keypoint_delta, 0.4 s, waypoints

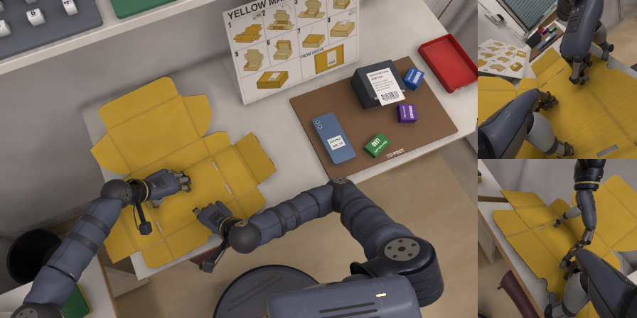R -73 1078 201, 0 100 0, -73 0 68, 33, tips 17 13 109, 16 78 107, 6 44 74, -10 40 66, -21 39 60. L -190 1068 286, 0 100 3, -85 1 -52, 84, tips 15 2 124, 21 -96 125, 3 -97 125, -12 -97 122, -28 -96 107. Base. Camera 1945, 0 94 35, 100 0 0

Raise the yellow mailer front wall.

R470474540523487477547502455t497508495i500499500m500500500r500500500l500500500 L502518502502497493494503488t506494501i500500500m500492501r500500500l500499499 B500500500
